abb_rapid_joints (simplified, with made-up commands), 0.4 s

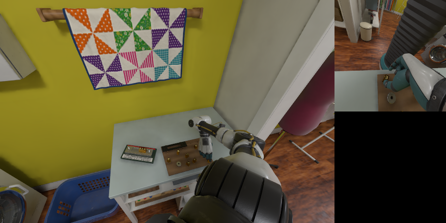R joints -10 59 70 79 -108 -130, 133 -577 62, -26 -13 -96, -47 88 0, 20, tips 15 23 124, 15 72 126, 7 44 74, -10 40 66, -21 39 60. Torso joints 456. Base. Head -50 39. Camera 45 -72 770, 51 -59 -63, -76 -65 0
MoveAbsJ [-10.2,59.3,70.3,79.4,-107.6,-130.2], v10, fine, tool0;
g_MoveTo 20.1;
Set_thumb [15.0,22.5,124.4];
Set_index [14.9,71.6,125.7];
Set_middle [6.5,43.8,74.3];
Set_ring [-9.6,40.3,65.8];
Set_little [-21.4,39.3,59.5];
Set_torso [456.4];
Set_base [0.0,0.0,0.0];
Set_head [-49.5,38.6];

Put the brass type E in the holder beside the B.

MoveAbsJ [-4.8,53.7,63.3,70.9,-108.1,-134.2], v100, fine, tool0;
g_MoveTo 8.3;
Set_thumb [15.1,30.9,124.5];
Set_index [16.0,60.5,125.8];
Set_middle [6.5,43.9,74.5];
Set_ring [-9.6,40.4,65.9];
Set_little [-21.3,39.3,59.6];
